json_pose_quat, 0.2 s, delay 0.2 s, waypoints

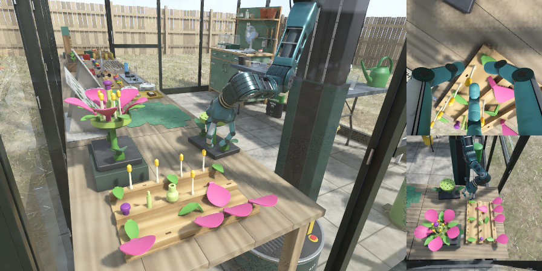R 504 29 136, 6 -17 -98, 6 98 -16, 36, tips 0 -26 153, 23 13 153, -23 13 153. Base. Camera 992 646 509, -53 -74 -41, -83 56 4
{"arm": {"position": [0.504, 0.029, 0.136], "rotation": [0.030, 0.026, 0.996, -0.083], "gripper": 0.036, "thumb": [0.000, -0.026, 0.153], "index": [0.023, 0.013, 0.153], "middle": [-0.023, 0.013, 0.153]}, "base": [0.000, 0.000, 0.000]}

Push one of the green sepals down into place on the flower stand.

{"arm": {"position": [0.506, 0.028, 0.070], "rotation": [-0.002, 0.054, 0.995, -0.085]}}
